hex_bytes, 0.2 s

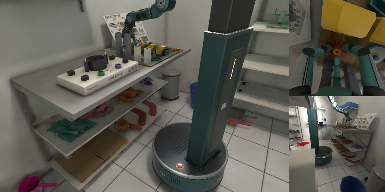R -124 359 1301, 0 100 0, 62 0 -78, 34, tips 0 -26 153, 22 13 152, -22 13 152. Base. Camera 1199, -1 50 86, 100 2 0

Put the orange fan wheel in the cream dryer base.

800800800800800800CA48008298097E47EF7FF81C7EF7FF800800800
